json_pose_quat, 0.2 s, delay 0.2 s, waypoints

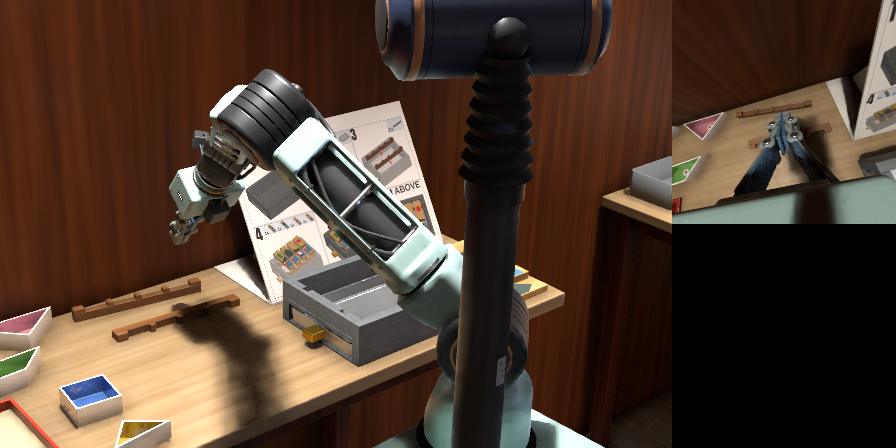R 721 -35 167, 65 -8 -75, -10 -99 2, 0. Base. Camera -718 921 943, 68 -62 -40, -67 -74 1
{"arm": {"position": [0.721, -0.035, 0.167], "rotation": [0.027, 0.935, -0.046, 0.350], "gripper": 0.000}, "base": [0.000, 0.000, 0.000]}

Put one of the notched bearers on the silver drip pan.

{"arm": {"position": [0.721, -0.035, 0.166], "gripper": 0.038}}
